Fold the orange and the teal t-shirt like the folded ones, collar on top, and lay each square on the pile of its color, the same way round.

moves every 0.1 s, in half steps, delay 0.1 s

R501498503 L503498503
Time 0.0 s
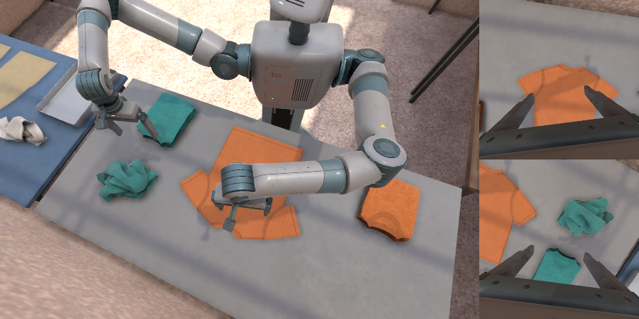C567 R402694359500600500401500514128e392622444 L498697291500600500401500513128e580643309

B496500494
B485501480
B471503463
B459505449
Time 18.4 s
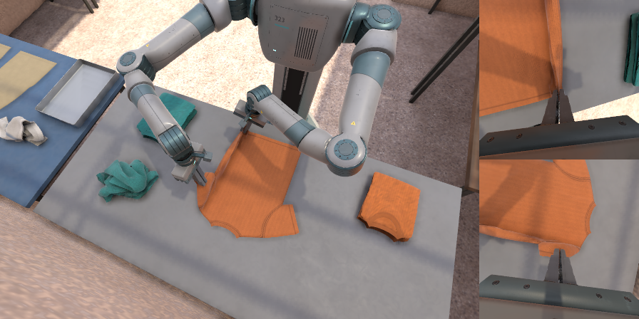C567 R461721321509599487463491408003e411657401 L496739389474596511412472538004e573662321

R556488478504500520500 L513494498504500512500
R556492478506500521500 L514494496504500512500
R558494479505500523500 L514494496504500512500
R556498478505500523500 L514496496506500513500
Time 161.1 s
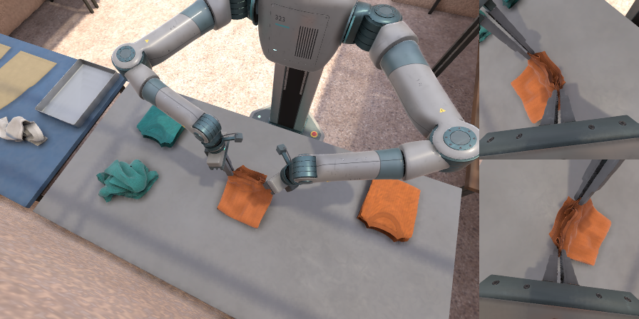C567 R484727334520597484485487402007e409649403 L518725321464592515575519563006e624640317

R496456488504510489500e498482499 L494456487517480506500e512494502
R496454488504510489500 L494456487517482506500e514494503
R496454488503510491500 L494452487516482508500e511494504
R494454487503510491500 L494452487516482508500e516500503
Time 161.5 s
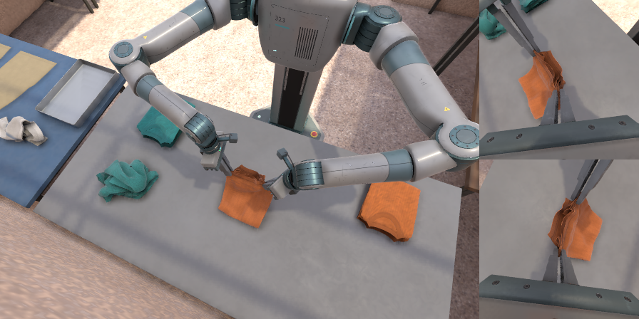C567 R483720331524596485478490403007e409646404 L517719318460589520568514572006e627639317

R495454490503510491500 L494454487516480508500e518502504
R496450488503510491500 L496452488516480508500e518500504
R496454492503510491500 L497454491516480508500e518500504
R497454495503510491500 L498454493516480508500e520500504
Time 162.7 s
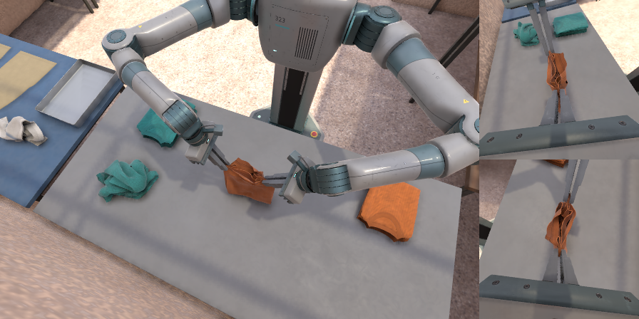C567 R482699330535592485465498406007e406639408 L516697316444579526546504589006e637635320

R506458519500506494500 L507458517508490507500
R508460520502506494500 L506460519508492507500
R508462520 L508462520506492506500
R508466520501504496500 L508466520505494504500
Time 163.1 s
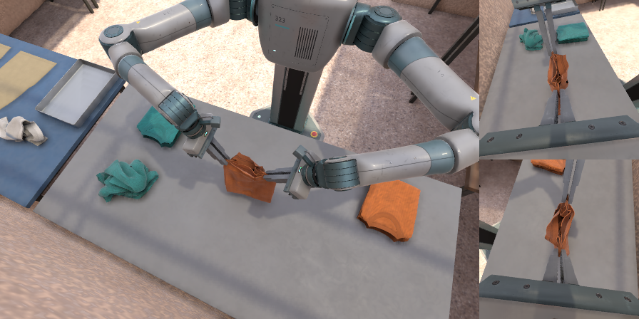C567 R483693332538591484462499407007e405637410 L517691318440575526541501591006e641635322

R508468520 L508468520
R509470522e497482508 L508470522502498501500e507480504
R509472524 L509472524e509482505
R510474527 L512474527
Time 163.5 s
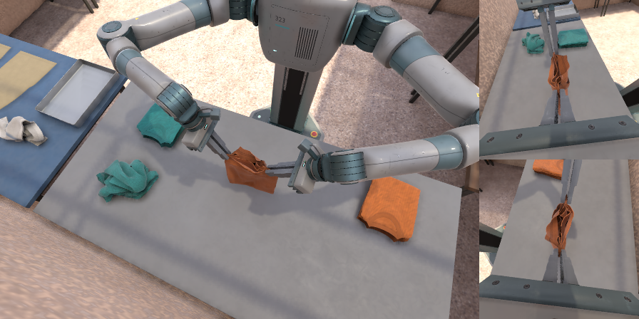C567 R485688335539591484461500408007e404634412 L518686321438574526539500592006e643632323

R511474529 L513474530
R515476532 L513474532
R515476532 L512476534
R514478534 L514478534
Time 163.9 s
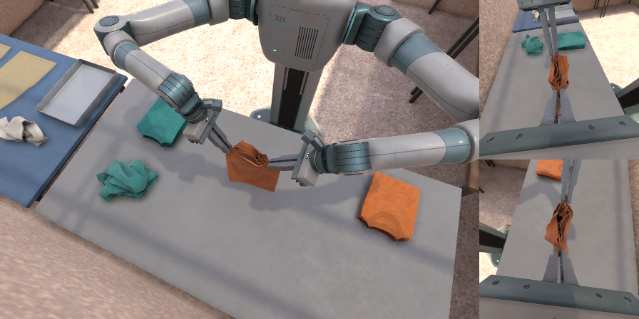C567 R486684339539591484461500408007e403632413 L520683325438574526539500592006e646630324

R513480536 L516480535
R515482537 L515482537
R515484537 L515484537
R512488527 L511490529
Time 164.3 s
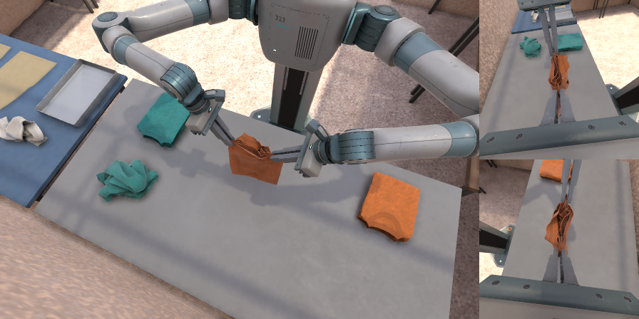C567 R489681345539591483461500408007e402630415 L523680331438574526539500592006e649628326

R507494517
hold
hold
hold
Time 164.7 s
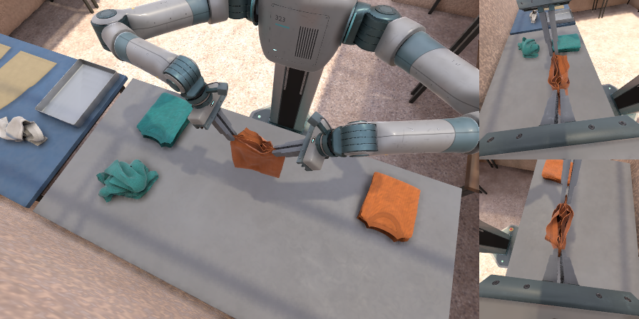C567 R490680347539591484461500408007e402630416 L524679333438574526539500592006e650628326

hold
hold
hold
hold
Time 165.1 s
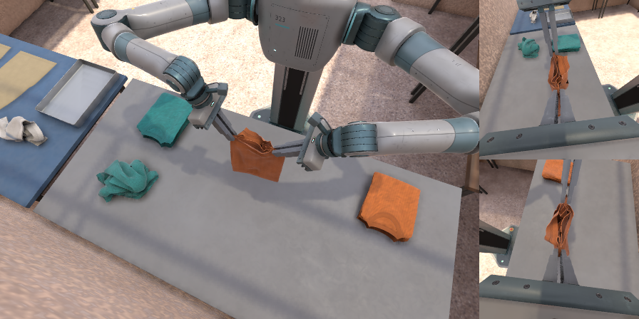C567 R490680347539591484461500408007e402630416 L524679333438574526539500592006e650628326

hold
hold
hold
hold
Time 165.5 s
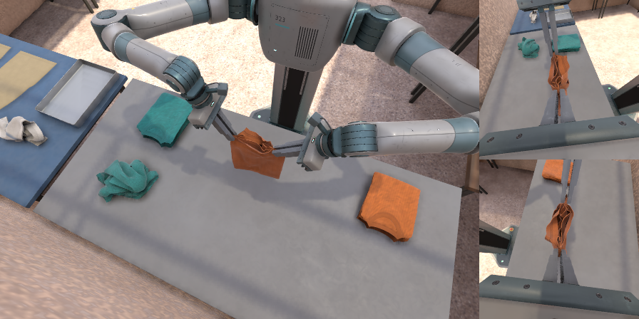C567 R490680347539591484461500408007e402630416 L524679333438574526539500592006e650628326

hold
hold
R499498504 L501498503
R497498503 L504498501
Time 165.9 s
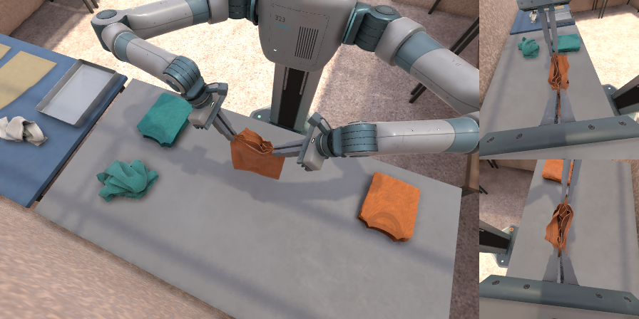C567 R490680347539591484461500408007e402630416 L524679333438574526539500592006e650628326

R494498504
R494498504 L506498500
R494498504 L506498500e499494502
R496498505 L506498500e499494502
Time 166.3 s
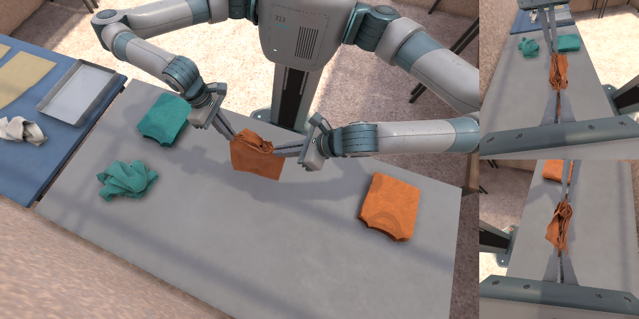C567 R489680347539591484461500408007e402630417 L524679333438574526539500592006e651628326

R496498505 Le502498501
hold
hold
hold
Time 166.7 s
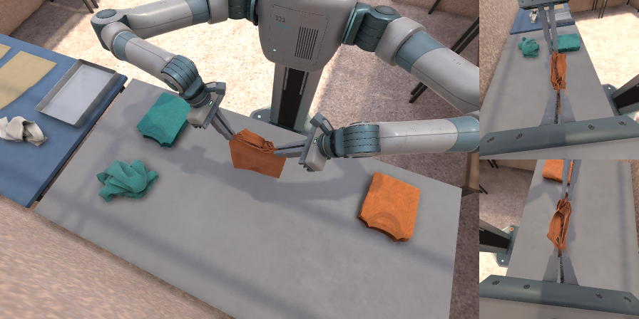C567 R488680348539591484461500408007e401630417 L525679333438574526539500592006e651628327

hold
hold
hold
hold
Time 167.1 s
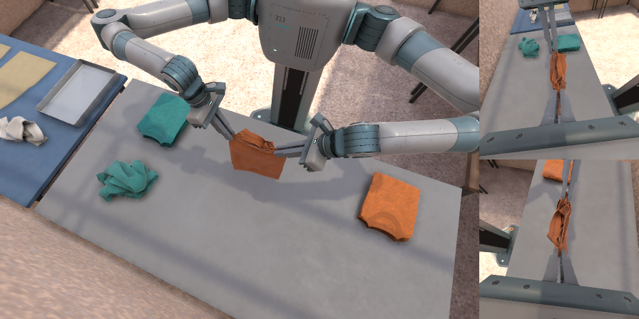C567 R488680348539591484461500408007e401630417 L525679333438574526539500592006e651628327

hold
hold
B500502500
B499509500
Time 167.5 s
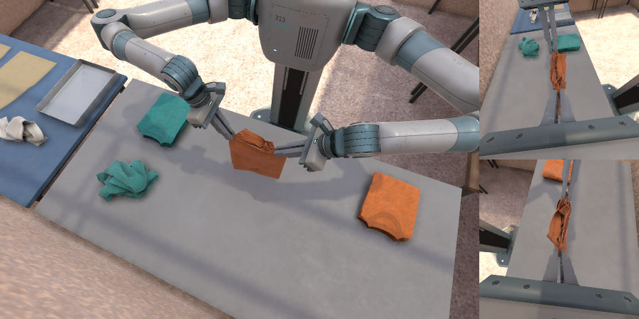C567 R488680348539591484461500408007e401630417 L525679333438574526539500592006e651628327

B497518500
B495528500
B494536500
B493544501
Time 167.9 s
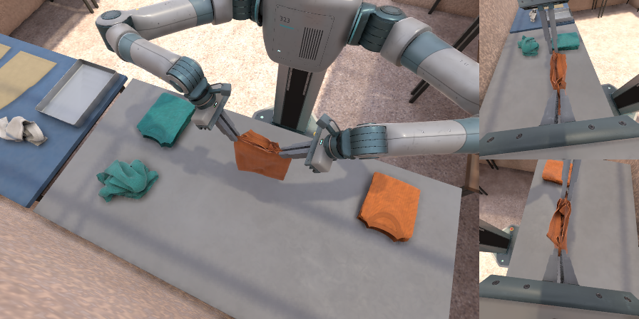C567 R496680346539591484461500408007e412630414 L533679331439574526539500592006e662628324

L504498499 B492550501
B491556500
B491561500
B490565501
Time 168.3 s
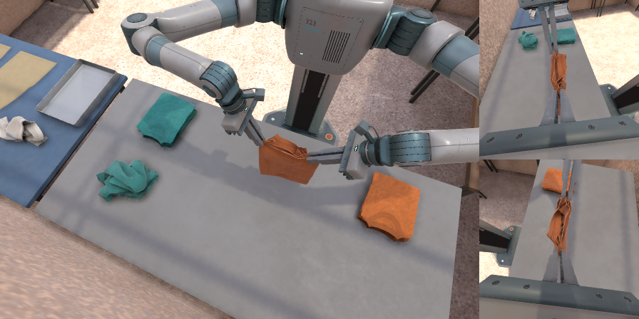C567 R519680340539591484461500408007e435630409 L555679325438574526539500592006e685628318

B490568501
B489569500
B489569500
B489569501
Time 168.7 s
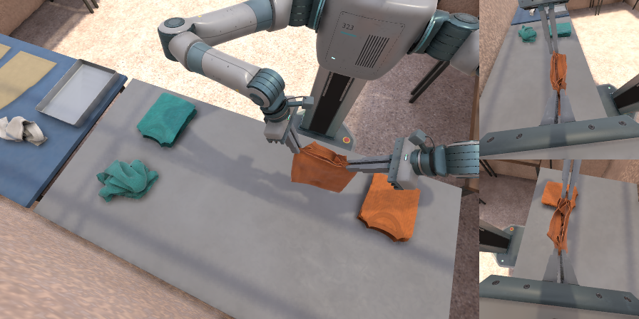C567 R548680333539591484461500408007e464630401 L585679318438574526539500592006e714628311

B490567501
B490563501
B491558501
B492553500
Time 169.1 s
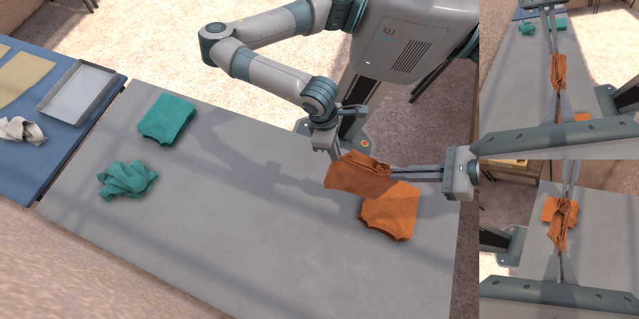C567 R577680326539591484461500408007e492630394 L613679311438574526539500592006e742628305

B493547500
B493540500
B495531501
B497523500
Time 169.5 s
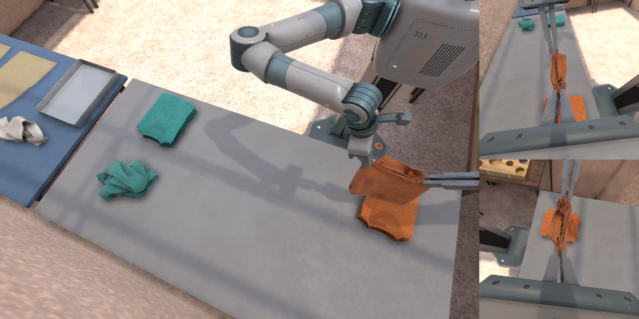C567 R596680321539591484461500408007e509630390 L632679306438574526539500592006e759628301

B498514500
hold
hold
B500500500
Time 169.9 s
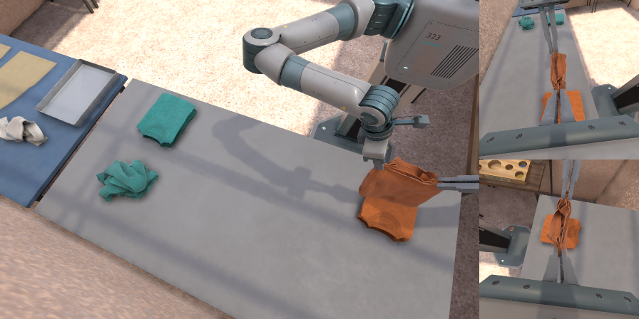C567 R600680320539591484461500408007e512630389 L637679305438574526539500592006e763628300

hold
hold
hold
hold
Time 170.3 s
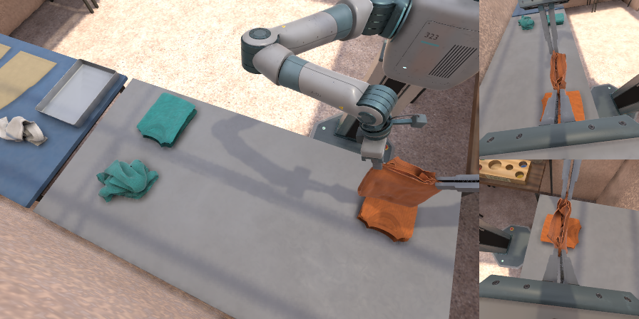C567 R600680320539591484461500408007e513630389 L637679305438574526539500592006e763628300

hold
hold
hold
hold
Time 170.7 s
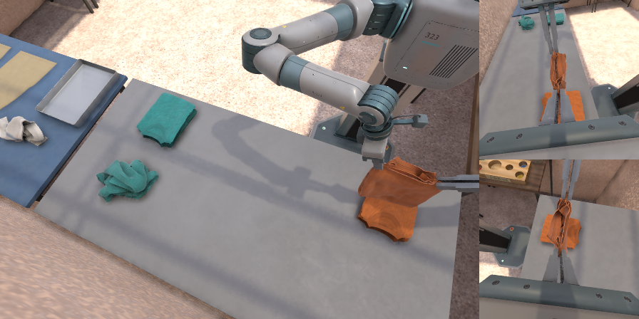C567 R600680320539591484461500408007e513630389 L637679305438574526539500592006e763628300

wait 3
R523500525502502501500 L520498521503498497500
R546500547506502500500 L542500539504498493500
R563502565509504499500 L559502551505496491500
R568502569509504499500 L564504555507496492500
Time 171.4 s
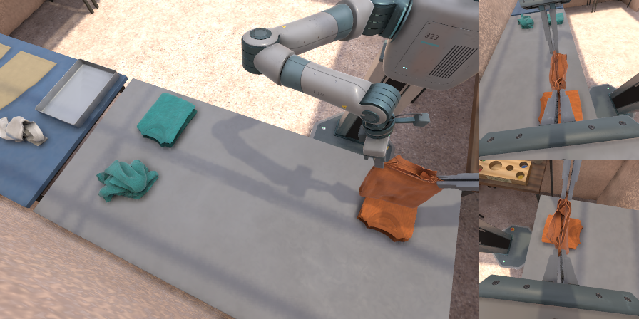C567 R604681324539591485461502408007e513629388 L640679308439575527538498593006e767628302

R566504566511504499500 L560506554508496490500e542496525
R560508560511504499500 L555506550508496490500
R554510554511504499500e520488473 L551508544508496488500
R549512550511504499500e516490476 L546510539508496488500
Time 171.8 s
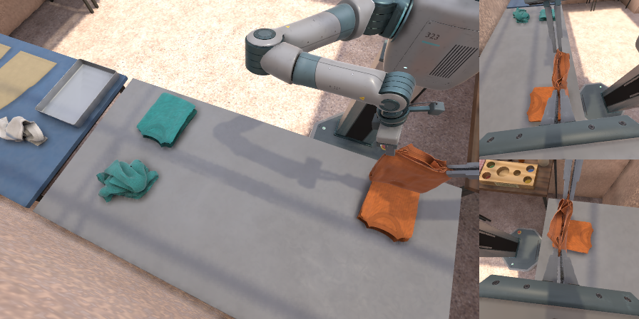C567 R614682334539592489458507409007e516628384 L650680316442577528535493593006e774627306

R546512547511504499500e516492476 L541512535508496490500
R539512540511504497500e516498478 L536514531508496490500
R533514534509504497500 L531514527508496490500
R527516528509504499500 L524516523508496488500
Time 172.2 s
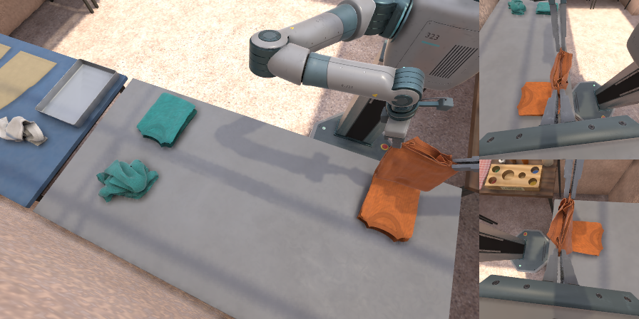C567 R621684340539592493456512411007e519626381 L656682321446579530533487594006e777627309

R518518521509504499500 L518516516508496488500
R512518515511504499500 L511518512508496490500
R506520508509504499500 L506520506507498492500
R501522503 L501524503504498493500
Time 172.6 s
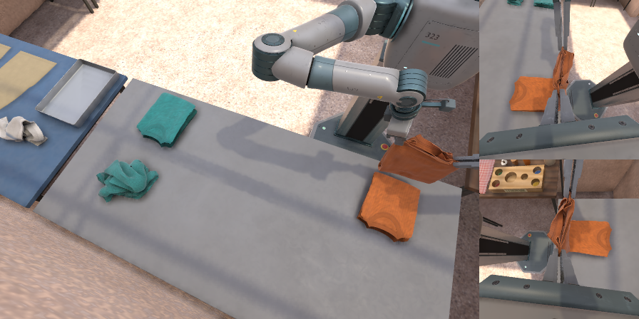C567 R624687343539592497454517413007e520628378 L659685324450580532530481594006e777628309

R499526497504502499500 L499528497504498493500
R496532494504502499500 L496532494
R494534492506502500500 L496534492504498495500
R495534490506502500500 L495534490504498495500
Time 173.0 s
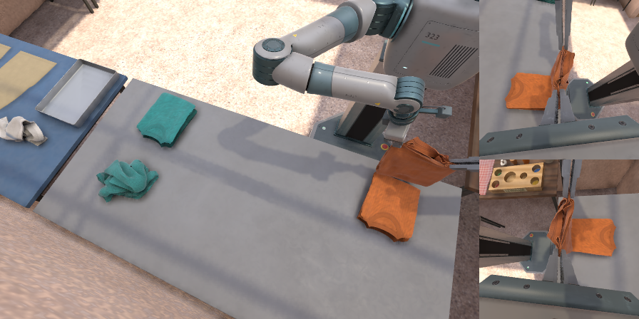C567 R624691343540592499453520414007e520631377 L659690323452581534528478593006e775630307

R494530487506502500500 L494530487504496493500
R491526484509504499500 L493526483505494491500
R488524479509504499500 L490524480506494489500e468498481
R487522475511506499500 L487522475506494487500e467496479
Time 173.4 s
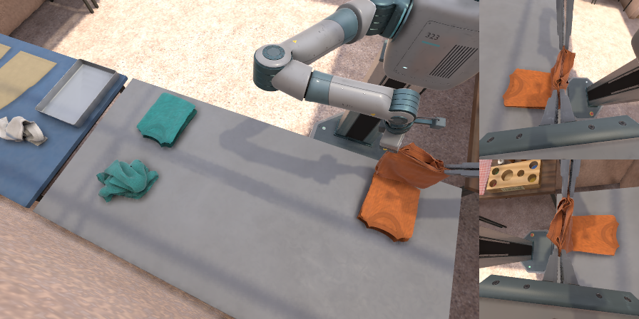C567 R623696340540592503452524415007e520635376 L658695321455582535526474593006e772631305

R487522470511504499500 L486522472508494488500e459496478
R487520470511504499500 L488522473508494490500
R491514478 L492516480
L495508490501498496500
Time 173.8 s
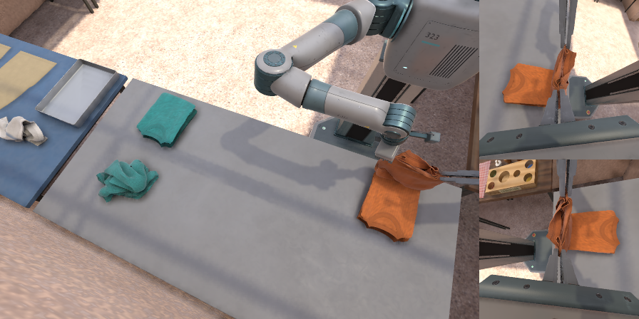C567 R621700335541591508450529418007e522638375 L656699316458583537521469593006e767631302

R497502497500502500500
L499498502501500498500
L499498502
hold
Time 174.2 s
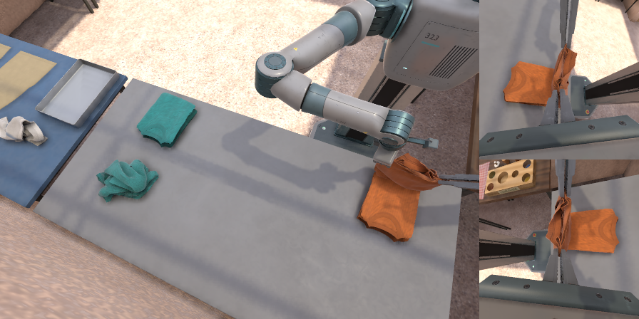C567 R621701334541591508450530419007e521638375 L656699315459583538521468593006e766631301

hold
hold
R501486503 L501486503
R501474503502500501500 L501474503501498498500
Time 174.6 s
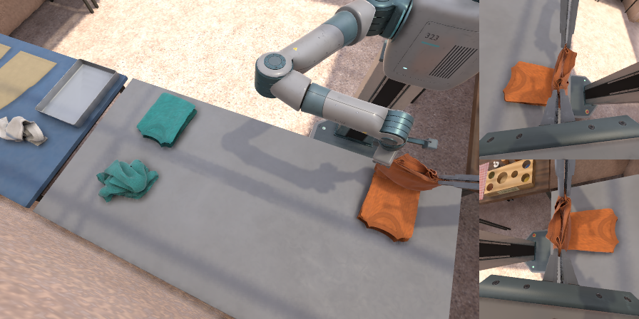C567 R621701334541591508450530419007e521638375 L656700315460583538521468592006e766631301

R501468503 L501466503
R501470503 L501468503501498496500
R501476504503502499500 L501476503
R499484502504502499500 L499484502503500497500
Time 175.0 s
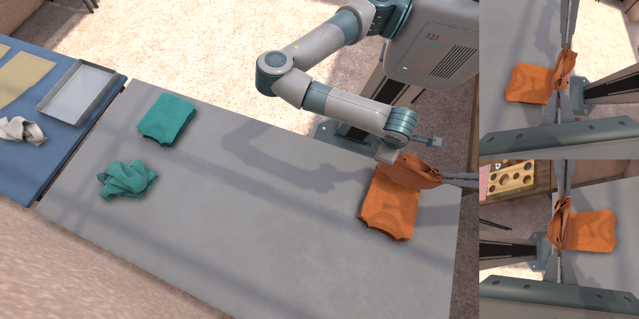C567 R621696334541591509449530419007e522636374 L656695315460584538519467592006e766629302

R497494497506502500500e504494495 L497494497506498496500
R497504491509502499500 L494504492507496492500
R492514480509504499500 L492516480508496490500
R489524471511504499500 L488526473508496490500
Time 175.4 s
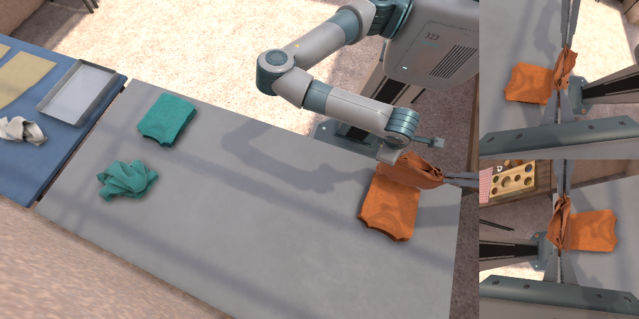C567 R621696333541590511449533421007e523636373 L655695314462584540518464592006e764628300

R483532463511506499500 L482532465508496490500
R482536458511504499500 L479538461508494490500
R480540458511504499500 L480540460506494489500e449512477
R482538460509504499500 L481538462506494489500
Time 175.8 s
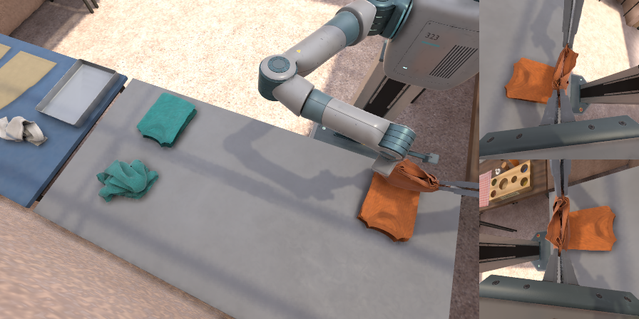C567 R618701327542589516447538424007e525640370 L653700308466584543513459590006e757631297

R488526473 L487526475
R492514487 L494514487
R497504497
hold
